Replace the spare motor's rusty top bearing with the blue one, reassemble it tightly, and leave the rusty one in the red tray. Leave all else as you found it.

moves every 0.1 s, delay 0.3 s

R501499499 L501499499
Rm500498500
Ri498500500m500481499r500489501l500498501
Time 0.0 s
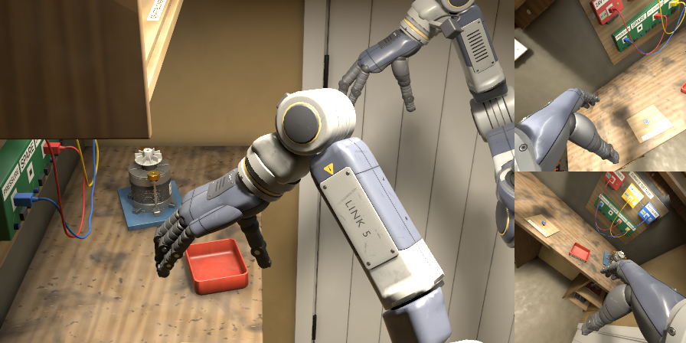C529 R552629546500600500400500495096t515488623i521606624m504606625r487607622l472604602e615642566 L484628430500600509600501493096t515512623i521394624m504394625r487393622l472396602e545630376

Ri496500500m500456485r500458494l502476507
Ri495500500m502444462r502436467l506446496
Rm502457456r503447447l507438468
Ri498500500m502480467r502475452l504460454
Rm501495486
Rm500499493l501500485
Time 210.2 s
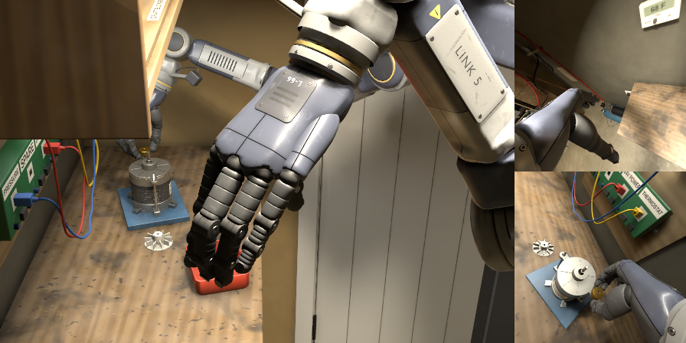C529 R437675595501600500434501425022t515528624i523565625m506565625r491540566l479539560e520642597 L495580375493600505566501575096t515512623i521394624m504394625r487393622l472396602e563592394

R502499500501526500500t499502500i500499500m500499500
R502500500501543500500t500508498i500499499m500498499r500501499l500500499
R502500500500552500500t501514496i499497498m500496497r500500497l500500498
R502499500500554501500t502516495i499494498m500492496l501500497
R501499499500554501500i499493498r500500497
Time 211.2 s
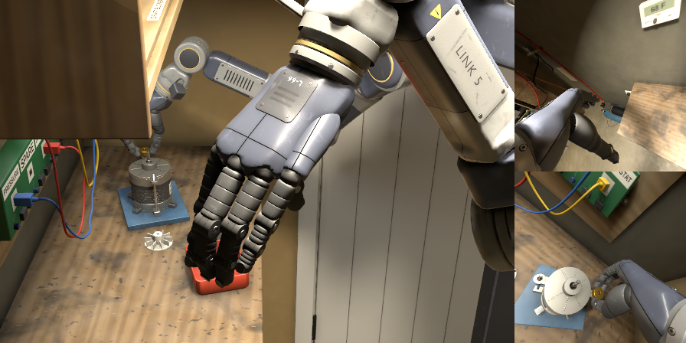C529 R437675595501600499401501517016t515531624i524562625m507562625r491540562l480539556e532659590 L495580374493600505566501575096t515512623i521394624m504394625r487393622l472396602e563592394

R501498499500521500500t500499500i500502500m500502500
R501498499500496500500t500498500i500503500m500503500
R501499500500474499500t501497500i500504500m500504500e512500509
R502500500500458499500t501497500i500504500m500504500
R502500500500449500500i500503500m500504500r500500501l500500501
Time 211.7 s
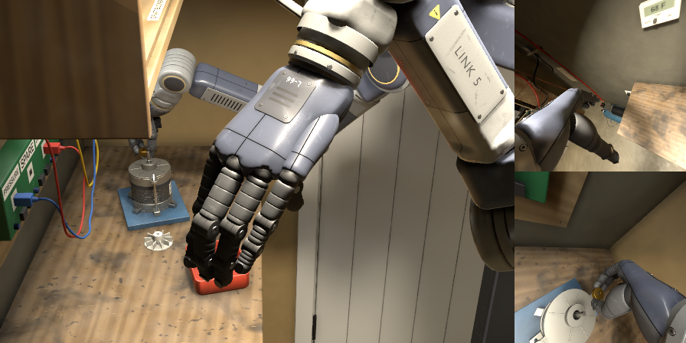C529 R437675595500600500432500574019t514529624i523563625m507563626r491540561l479539556e526659585 L495580374493600505566501575096t515512623i521394624m504394625r487393622l472396602e563592394

R501500500500446500500i500502500r500500502l500500502
R501499501499445500500e499482519
R501499500499445500500i500501500r500500502l500500502
R501499500499445500500t500506500i500496500m500494499r499501503l500500502
R501499499499445500500
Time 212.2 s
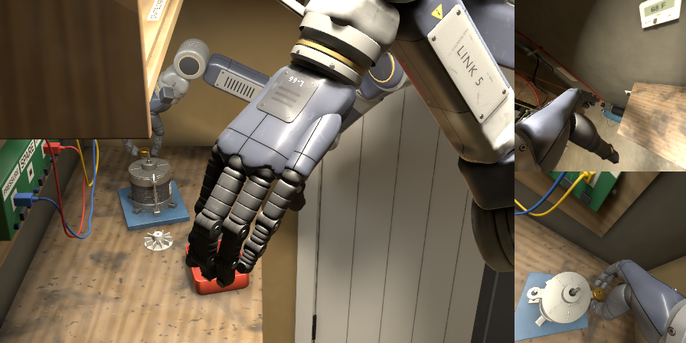C529 R437675595501600500400501507027t515526624i524567625m507569626r491540563l479539557e532658591 L495580374493600506566501575096t515512623i521394624m504394625r487393622l472396602e563592394

R502498499499450500500
R503498496499461500500t500502500i501495500m500495500
R503499498500480500500t500499500i500501500
R502499499500504500500t500502499i500500499m500501500
R502499500500525500500t501509498i500498499m499500499r500500499l500500499e521520504
